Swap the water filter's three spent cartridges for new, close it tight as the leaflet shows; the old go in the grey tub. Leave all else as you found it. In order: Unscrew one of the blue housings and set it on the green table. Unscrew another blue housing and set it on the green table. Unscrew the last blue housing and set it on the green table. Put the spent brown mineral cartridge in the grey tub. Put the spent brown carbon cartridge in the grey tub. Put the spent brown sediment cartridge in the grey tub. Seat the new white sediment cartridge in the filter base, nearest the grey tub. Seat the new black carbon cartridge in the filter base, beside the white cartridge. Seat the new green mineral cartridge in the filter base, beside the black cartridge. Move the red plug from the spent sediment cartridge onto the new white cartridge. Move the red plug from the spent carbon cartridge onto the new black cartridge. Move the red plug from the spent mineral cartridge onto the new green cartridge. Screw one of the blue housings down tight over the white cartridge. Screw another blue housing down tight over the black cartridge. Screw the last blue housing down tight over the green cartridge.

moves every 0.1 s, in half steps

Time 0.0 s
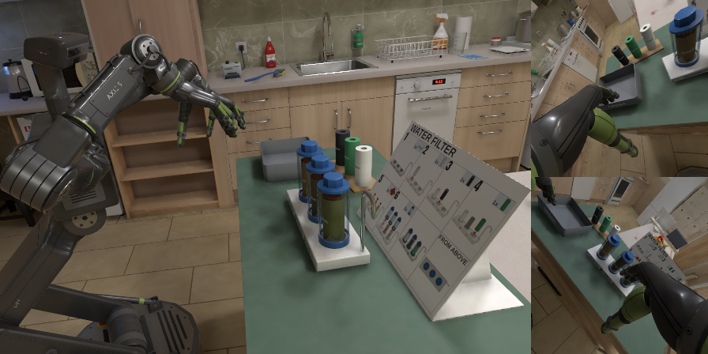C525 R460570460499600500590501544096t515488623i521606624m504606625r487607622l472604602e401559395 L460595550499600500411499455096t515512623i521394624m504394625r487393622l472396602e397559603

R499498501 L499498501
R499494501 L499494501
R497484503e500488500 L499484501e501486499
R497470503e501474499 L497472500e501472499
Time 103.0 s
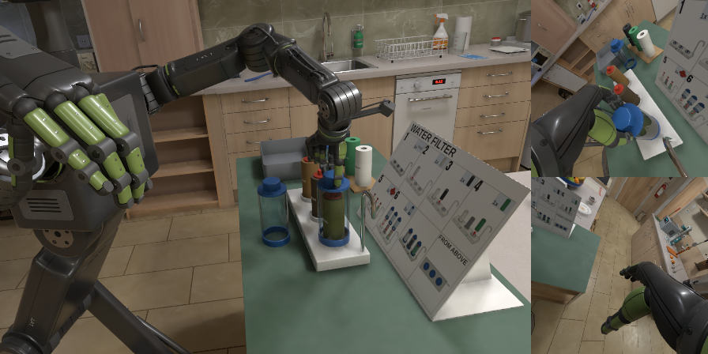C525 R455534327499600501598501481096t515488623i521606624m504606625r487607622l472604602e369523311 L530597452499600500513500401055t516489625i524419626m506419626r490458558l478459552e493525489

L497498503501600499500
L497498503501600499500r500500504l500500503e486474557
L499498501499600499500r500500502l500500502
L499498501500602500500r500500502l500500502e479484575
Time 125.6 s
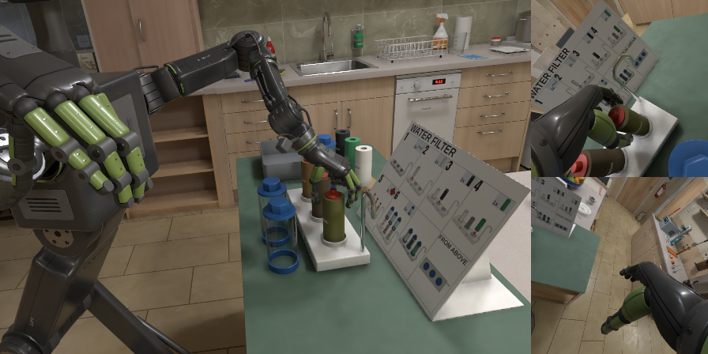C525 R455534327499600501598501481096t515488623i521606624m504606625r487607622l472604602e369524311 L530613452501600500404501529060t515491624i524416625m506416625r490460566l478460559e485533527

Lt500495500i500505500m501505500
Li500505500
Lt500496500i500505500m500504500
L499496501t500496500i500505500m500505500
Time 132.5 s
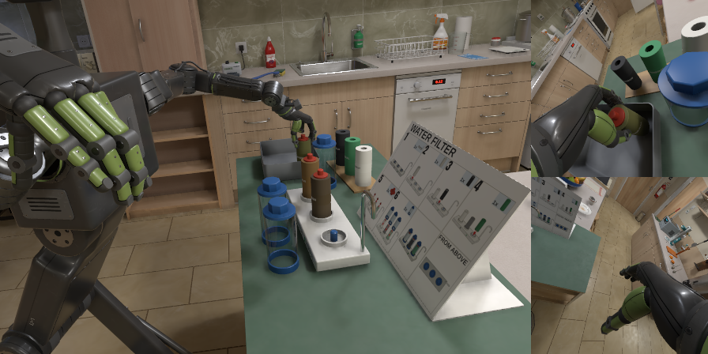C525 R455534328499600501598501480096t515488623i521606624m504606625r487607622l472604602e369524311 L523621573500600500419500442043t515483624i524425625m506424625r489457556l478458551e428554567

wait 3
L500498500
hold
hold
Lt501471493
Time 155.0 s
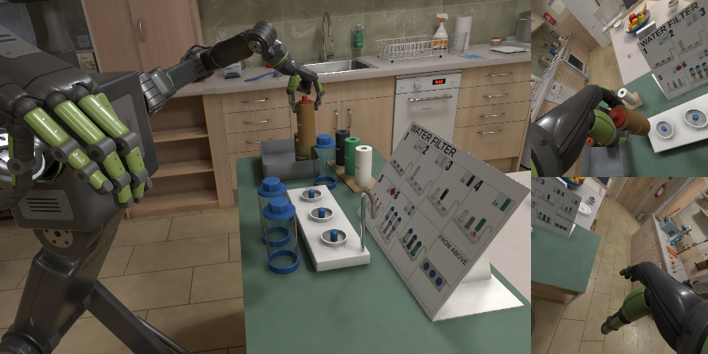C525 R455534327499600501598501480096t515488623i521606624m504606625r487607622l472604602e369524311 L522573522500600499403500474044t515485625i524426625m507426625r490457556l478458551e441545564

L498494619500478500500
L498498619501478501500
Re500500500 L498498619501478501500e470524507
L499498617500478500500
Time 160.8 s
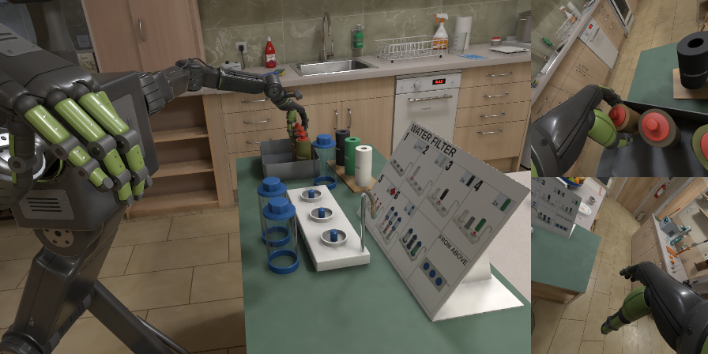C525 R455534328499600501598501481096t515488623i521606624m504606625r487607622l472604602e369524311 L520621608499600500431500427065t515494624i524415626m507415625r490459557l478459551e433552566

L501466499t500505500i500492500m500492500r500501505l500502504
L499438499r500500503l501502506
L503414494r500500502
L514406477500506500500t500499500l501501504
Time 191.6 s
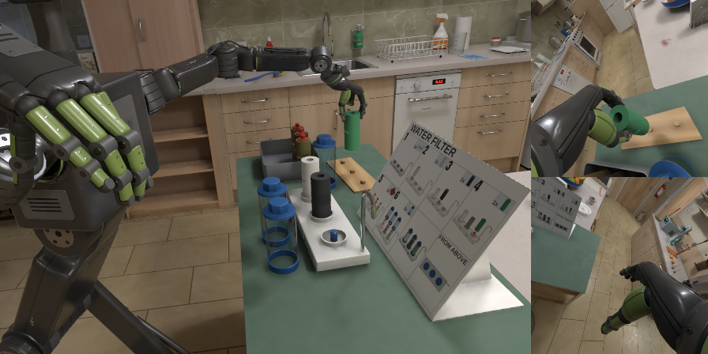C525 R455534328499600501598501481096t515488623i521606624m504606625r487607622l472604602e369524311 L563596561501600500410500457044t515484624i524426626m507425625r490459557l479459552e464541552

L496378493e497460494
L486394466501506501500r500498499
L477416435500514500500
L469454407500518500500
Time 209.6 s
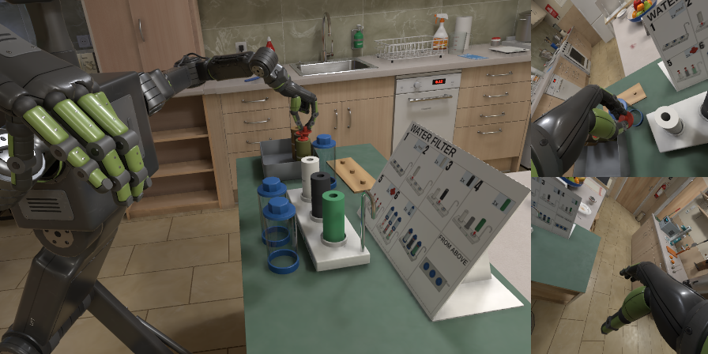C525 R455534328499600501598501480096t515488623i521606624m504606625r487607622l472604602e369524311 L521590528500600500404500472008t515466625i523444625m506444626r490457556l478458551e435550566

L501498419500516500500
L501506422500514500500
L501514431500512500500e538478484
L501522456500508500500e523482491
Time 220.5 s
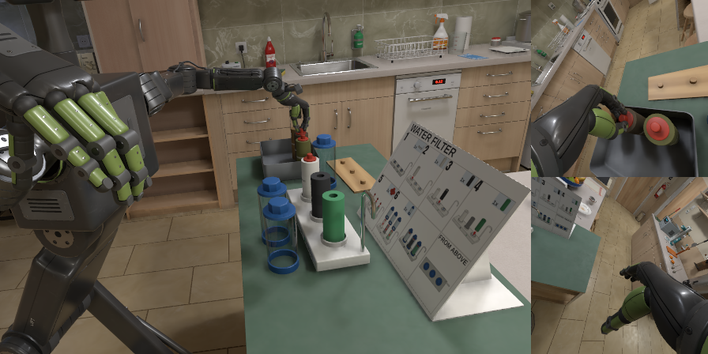C525 R455534328499600501598501480096t515488623i521606624m504606625r487607622l472604602e369524311 L522612590500600500425500434010t515467625i524443626m506442626r490460566l479461560e427555567

Lt500496499i500503499m500502499
Lt501490497i499504498m500503498r500500498l500500498
L500498500500498500500t501483495i499504498m499504497r500500497
Lt501485495i499505498l501500497
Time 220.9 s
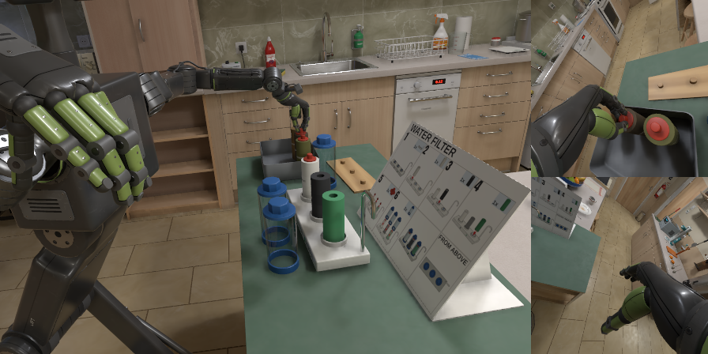C525 R455534328499600501598501480096t515488623i521606624m504606625r487607622l472604602e369524311 L522612591500600500426500433008t515466624i524444626m506443626r490460564l479461558e427555567

L499498499i499507498m499507497r500500497
Li498508497r500500497l501499497
L499496499
L500484500r500500497l500500498
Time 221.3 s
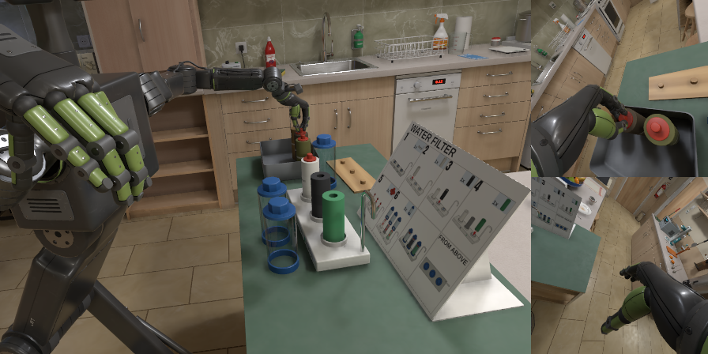C525 R455534328499600501598501480096t515488623i521606624m504606625r487607622l472604602e369524311 L522612591500600500426500433006t515465624i524444626m506443626r490460561l479460555e427555567

L500470500l500500498
L499452499r500500497l500500498
L500436497
L500426494500502500500r499499498l500499498
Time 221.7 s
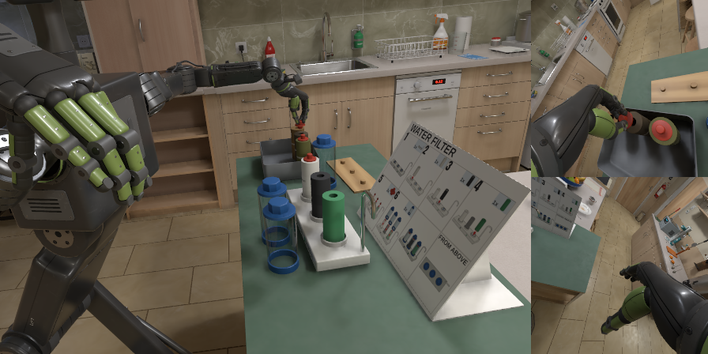C525 R455534328499600501598501481096t515488623i521606624m504606625r487607622l472604602e369524311 L522605591500600500426500433006t515465624i524444626m506443626r491460558l479460553e427555567

L500424489
L500436469500506500500
L503452446500512500500r500499499l500499499
L501474431500514500500
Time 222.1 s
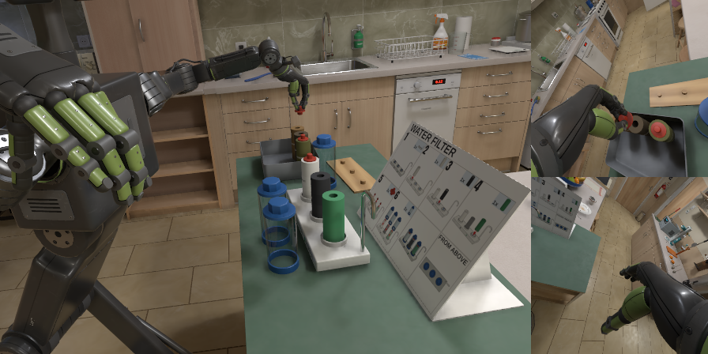C525 R455534328499600501598501480096t515488623i521606624m504606625r487607622l472604602e369524311 L522589584500600500422500437006t515465624i524444626m506443626r490459557l478459551e427554567

L503490424500516500500
L503498421500518500500r500498499
L504498419500518500500e501504499
L503498421500516500500e507504499
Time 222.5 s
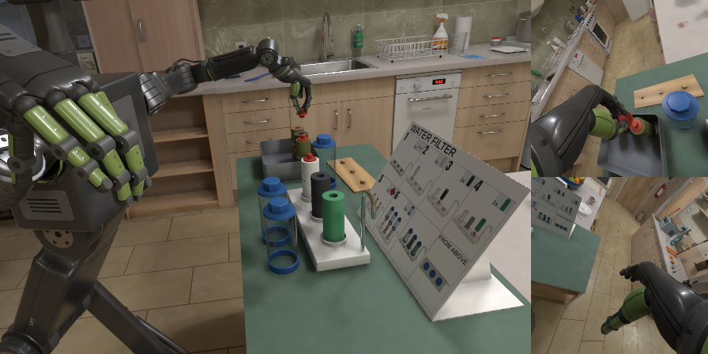C525 R455534328499600501598501480096t515488623i521606624m504606625r487607622l472604602e369524311 L522588569500600500416500446006t515465624i524444626m506443626r490457556l478458551e427554567

L503498421500516500500
L501500419499516501500
L501500419499518501500
L503498421500518500500
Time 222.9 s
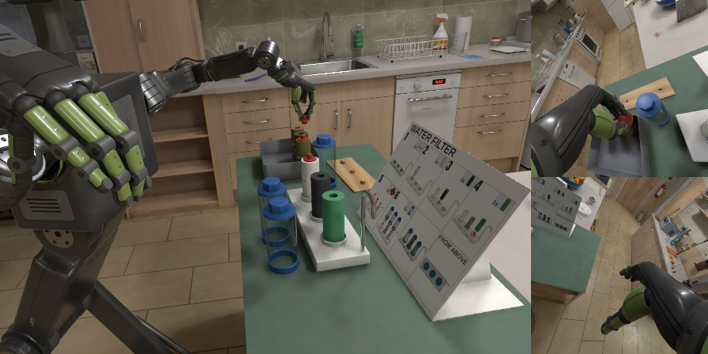C525 R455534328499600501598501480096t515488623i521606624m504606625r487607622l472604602e369524311 L523588552500600500410500457006t515465624i524444626m506443626r490457556l478458551e430553567

L503498421500516500500
L503498421500516500500
L503498421499518499500
L503498421497518500500
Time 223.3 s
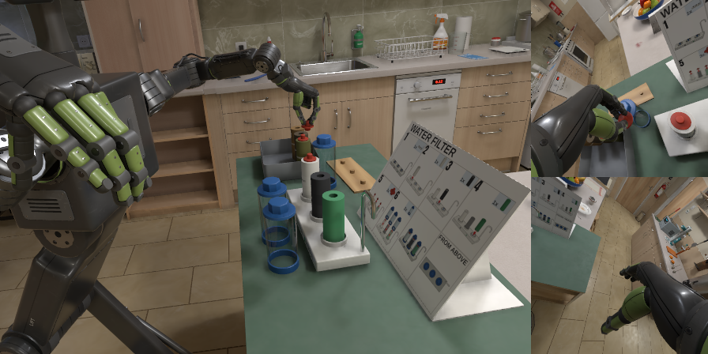C525 R455534328499600501598501480096t515488623i521606624m504606625r487607622l472604602e369524311 L524588532501600500404501470006t515465624i524444626m506443626r490457556l478458551e435550566

L503498421499516501500
L503498421500516500500
L501498422500518500500
L501498422500518500500
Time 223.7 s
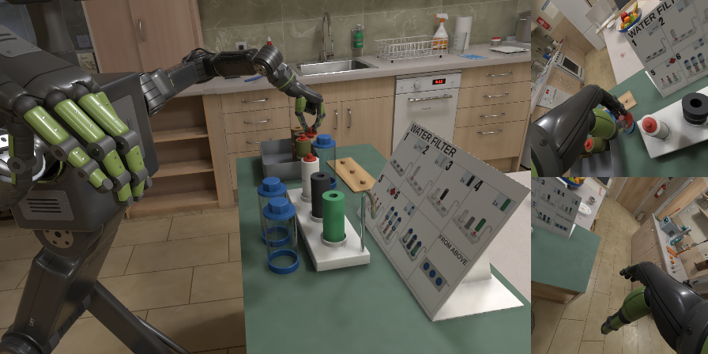C525 R455534328499600501598501480096t515488623i521606624m504606625r487607622l472604602e369524311 L524588517500600500402500481006t515465624i524444626m506443626r490457556l478458551e444546563

L504498422500516500500e545474480
L503498421500516500500e545466477
L501498422500516500500
L501498422499516499500
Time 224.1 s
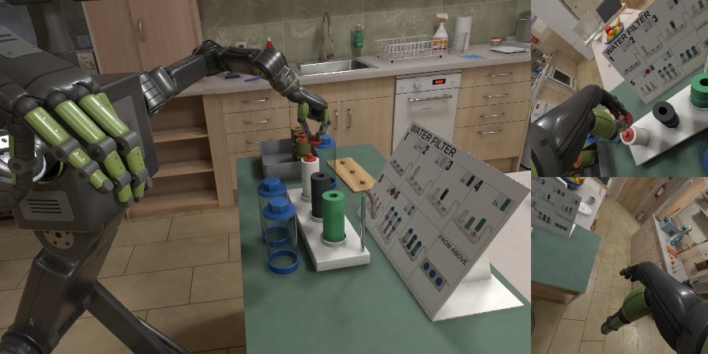C525 R455534327499600501598501481096t515488623i521606624m504606625r487607622l472604602e369524311 L525588498500600500400500495006t515465624i524444626m506443626r490457556l478458551e454539558

L503500424499516499500
L501514431500516500500
L501528442499514501500
L500534466
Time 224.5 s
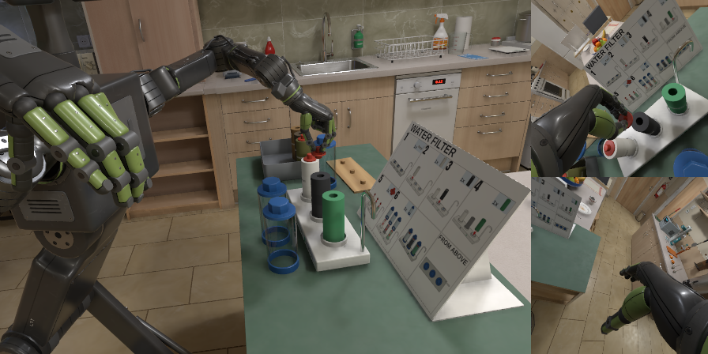C525 R455534327499600501598501480096t515488623i521606624m504606625r487607622l472604602e369524311 L526590483500600500400500506006t515465624i524444626m506443626r490457556l478458551e464537552

L500530489499502499500
L497516500
hold
Lm500508496
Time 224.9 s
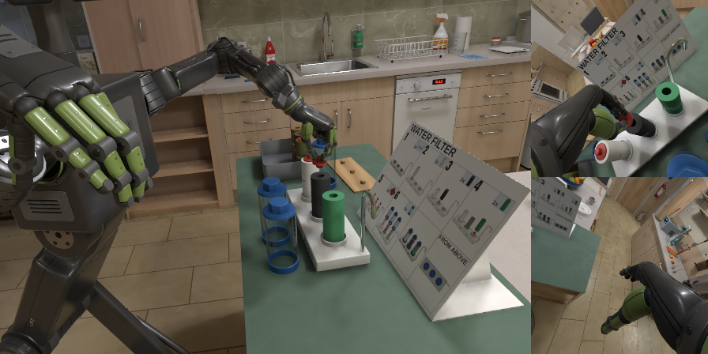C525 R455534327499600501598501481096t515488623i521606624m504606625r487607622l472604602e369524311 L526596480500600500400501508006t515465624i524444626m506443626r490457556l478458551e465538551

hold
hold
hold
L500500503
L499500504
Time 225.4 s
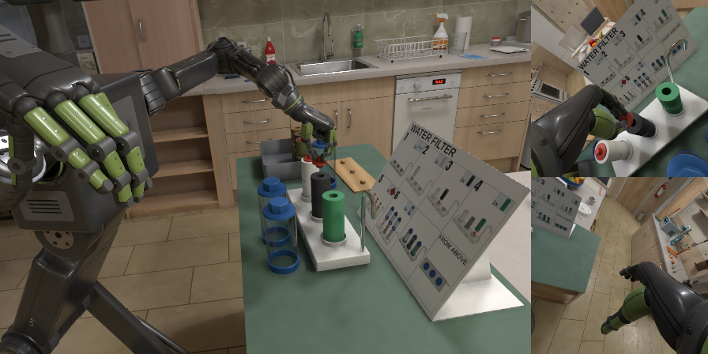C525 R455534327499600501598501480096t515488623i521606624m504606625r487607622l472604602e369524311 L526596480501600499400501508006t515465624i524444626m506443625r490457556l478458551e465538551

hold
hold
hold
L499500501
L499502501
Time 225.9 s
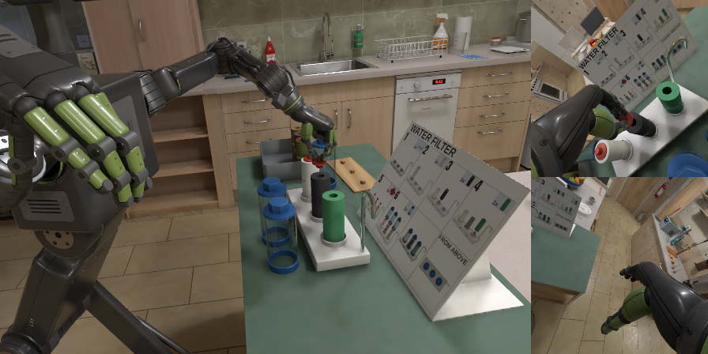C525 R455534327499600501598501480096t515488623i521606624m504606625r487607622l472604602e369524311 L526596481501600499400501508006t515465624i524444626m506443625r490457556l478458551e465538551

L500506503
L501508501
L501510501
L499510501
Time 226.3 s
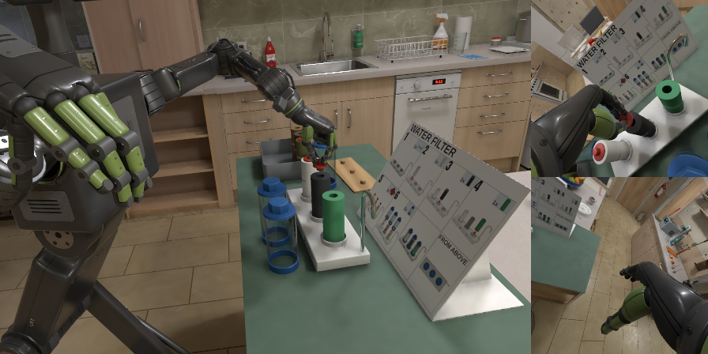C525 R455534327499600501598501480096t515488623i521606624m504606625r487607622l472604602e369524311 L526598481500600500400501508006t515465624i524444626m506443625r490457556l478458551e465539551

L499510501
L499510501
L500510500
L500508500
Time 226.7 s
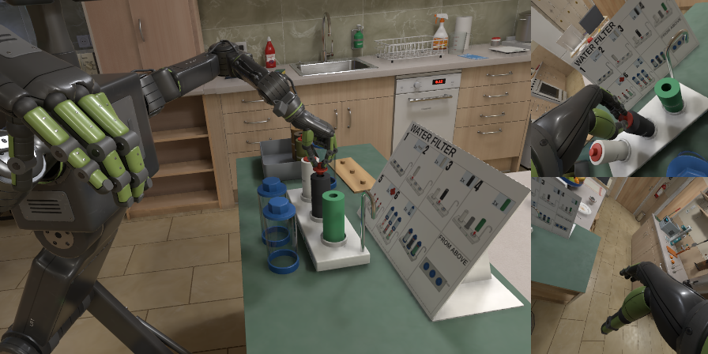C525 R455534327499600501598501480096t515488623i521606624m504606625r487607622l472604602e369524311 L526601481500600499400501508006t515465624i524444626m506443625r490457556l478458551e465540551

L499508501
L499510501
L499510501
L499510501
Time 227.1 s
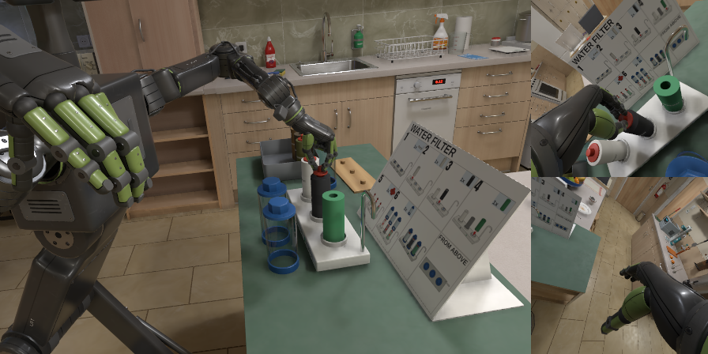C525 R455534327499600501598501480096t515488623i521606624m504606625r487607622l472604602e369524311 L526603481501600500400501508006t515465624i524444626m506443625r490457556l478458551e466540551

L499510501
L499508501
L499508501e501496499
L499510501
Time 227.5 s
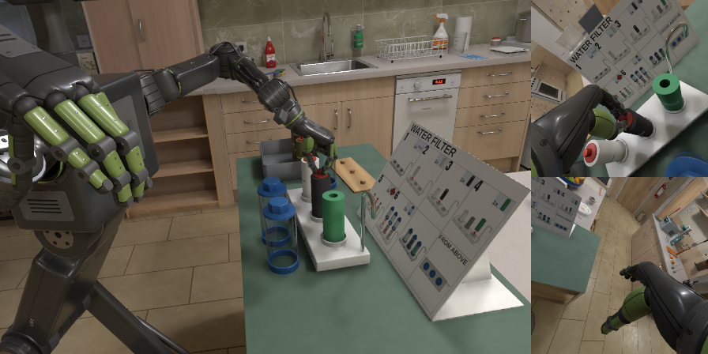C525 R455534327499600501598501480096t515488623i521606624m504606625r487607622l472604602e369524311 L526605481501600499400501508007t515465624i523445625m506443625r490457556l478458551e466541551

L499498501
hold
hold
Lt500487496m500507497
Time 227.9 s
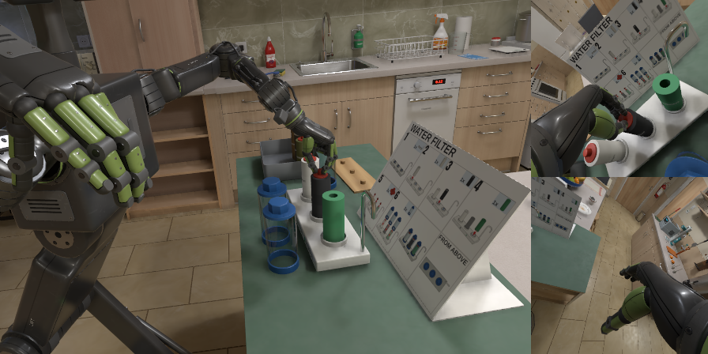C525 R455534327499600501598501481096t515488623i521606624m504606625r487607622l472604602e369524311 L526605481501600499400501508007t515465624i523445625m506443625r490457556l478458551e466540551

hold
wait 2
Lt500494498i499503499m500503498
Lt500501500i500499500m500499500
Lt500502500i500498500m500498500
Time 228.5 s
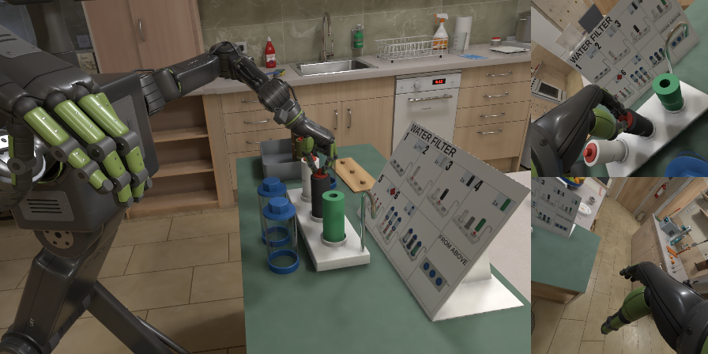C525 R455534327499600501598501480096t515488623i521606624m504606625r487607622l472604602e369524311 L526605481501600499400501508008t515466624i523444626m506443625r490457556l478458551e466540551

Lt500504500i500496500m500496500
Lt500511500i500487500m500487500r500502502l500501502
L499496501t500514500i500483500m500484500r500501504l500501503
L499486501t500509500i500488500m500489500r500502507l501502506
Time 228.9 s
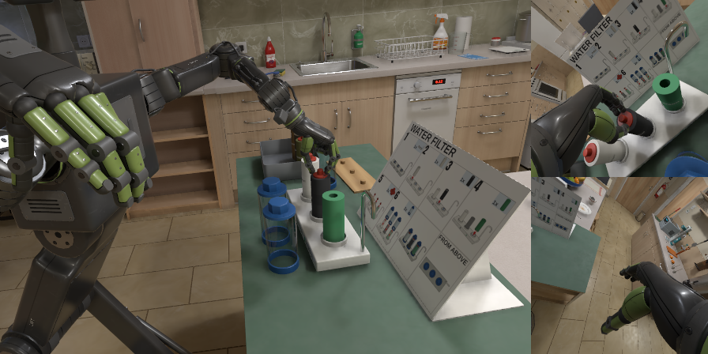C525 R455534327499600501598501480096t515488623i521606624m504606625r487607622l472604602e369524311 L526605481501600500400501508029t515476624i524432626m506431625r490458557l478459552e466540551

L499472504500498500500t500503500m500496500l500501504
L497454525500494500500r500501503
L497446551500490500500m500501500r500500502l500500502
L496462581500484500500r500500502
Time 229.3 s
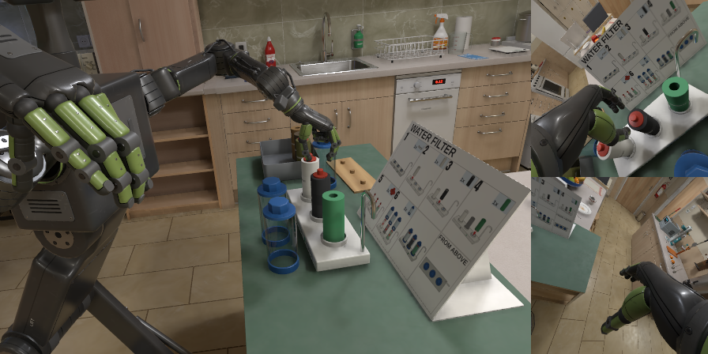C525 R455534327499600501598501481096t515488623i521606624m504606625r487607622l472604602e369524311 L526596486501600500400501504037t515479624i524427626m506427625r490459563l478460556e461539554

L493486606501478501500
L495498616500476500500r500500502l500500502
L495500616500476500500
L495500616501474501500l501500501
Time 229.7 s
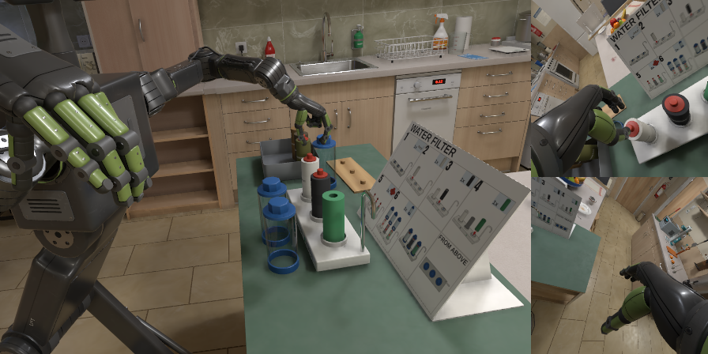C525 R455534328499600501598501481096t515488623i521606624m504606625r487607622l472604602e369524311 L525595511500600500401500486037t515479624i524427626m506428625r490459565l478460559e446546563

L496498615500474500500r500501501
L498498613500474500500
L495500613501474501500
L496500615501474501500
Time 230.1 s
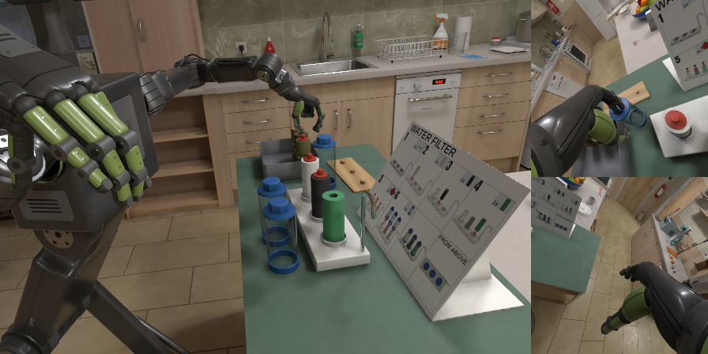C525 R455534328499600501598501480096t515488623i521606624m504606625r487607622l472604602e369524311 L524595536500600500406500467037t515479624i524427626m506428625r490460566l479460559e434551566

L496500615500476500500e462520504
L496498615501476499500e472520503
L496498612501474499500e479518501
L496504600501476501500
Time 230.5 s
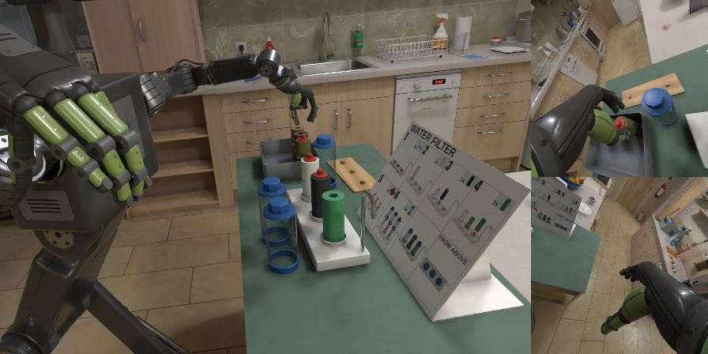C525 R455534328499600501598501481096t515488623i521606624m504606625r487607622l472604602e369524311 L523595561500600499414500450037t515479624i524427626m506428625r490460566l479460559e427555567

L498510585501480501500
L499518552
L500520520501496499500
L500514503
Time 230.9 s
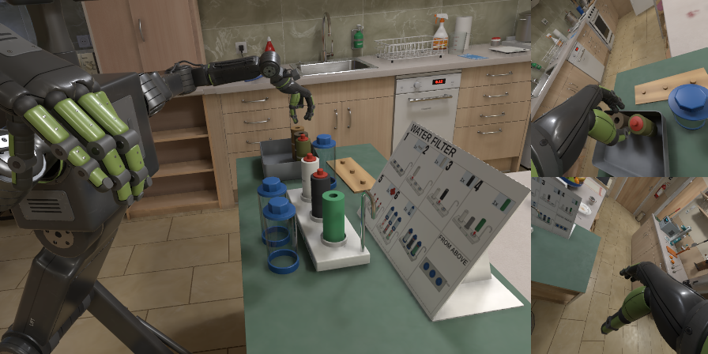C525 R455534328499600501598501480096t515488623i521606624m504606625r487607622l472604602e369524311 L522599574499600500419499442037t515479624i524427626m506428625r490460566l479460559e426555567

hold
hold
hold
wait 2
L500498497
